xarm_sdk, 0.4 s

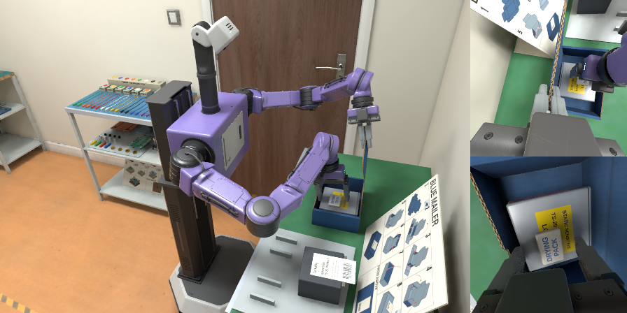R 500 -17 842, 21 1 -98, 98 0 21, 82. L 580 53 1027, 24 -49 -84, -96 -1 -26, 7. Base. Camera 567 -984 1641, -34 76 -55, 93 36 -7
right.set_servo_cartesian([499.7, -17.1, 842.5, 168.1, -0.3, 90.3])
right.set_gripper_position(744)
left.set_servo_cartesian([579.5, 52.9, 1027.2, -162.4, -28.7, -97.8])
left.set_gripper_position(64)
base.move(0.0, 0.0, 0.0)

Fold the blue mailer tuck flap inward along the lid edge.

right.set_servo_cartesian([499.1, -16.5, 844.4, 165.8, -0.2, 90.4])
left.set_servo_cartesian([568.4, 52.9, 1020.1, -138.3, -23.2, -109.0])
left.set_gripper_position(49)
base.move(0.1, 0.0, 0.0)
